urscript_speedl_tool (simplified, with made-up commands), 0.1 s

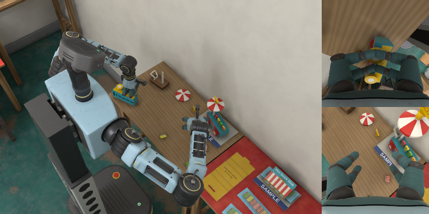R 140 1425 930, 1 76 65, 100 0 -2, 70, tips 19 -43 131, 19 43 131, -19 43 131, -19 -43 131. L -176 1511 1174, 0 100 -1, -36 -1 -93, 0, tips 19 4 107, 19 -6 107, -19 -6 108, -19 5 107. Base. Camera 1578, -1 81 58, 100 2 0

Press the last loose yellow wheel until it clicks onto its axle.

right: speedl(in_tool([0.000, 0.000, 0.000, 0.00, 0.00, 0.00]), a=5)
right: rq_move(95)
right: set_thumb([0.000, 0.000, 0.000])
right: set_index([0.000, 0.000, 0.000])
right: set_middle([0.000, 0.000, 0.000])
right: set_ring([0.000, 0.000, 0.000])
left: speedl(in_tool([0.001, -0.001, 0.030, 0.00, 0.00, 0.00]), a=5)
left: rq_move(255)
left: set_thumb([0.000, 0.000, 0.000])
left: set_index([0.000, 0.000, 0.000])
left: set_middle([0.000, 0.000, 0.000])
left: set_ring([0.000, 0.000, 0.000])
set_base([0.000, 0.000, 0.00])
